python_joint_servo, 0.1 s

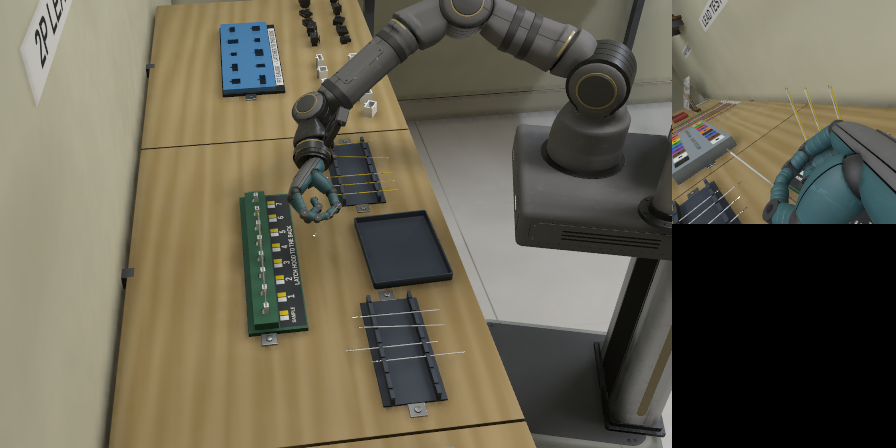R joints 15 65 46 77 39 53 -38, 477 315 910, -67 62 -39, 69 73 -2, 0, tips 15 34 90, 16 42 91, 5 37 55. Torso joints 502. Base. Camera 323 1222 1647, 12 -77 -63, -99 -16 0
arm.servo_j([0.268, 1.129, 0.808, 1.339, 0.673, 0.931, -0.661])
arm.gripper.move(0.000)
arm.move_thumb(0.015, 0.034, 0.090)
arm.move_index(0.016, 0.042, 0.091)
arm.move_middle(0.005, 0.037, 0.055)
torso.move(0.502)
base.move(0.000, 0.000, 0.000)

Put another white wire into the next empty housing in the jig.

arm.servo_j([0.431, 1.246, 0.926, 1.439, 0.903, 0.788, -0.724])
arm.move_thumb(0.015, 0.036, 0.089)
arm.move_index(0.017, 0.040, 0.090)
arm.move_middle(0.005, 0.037, 0.056)
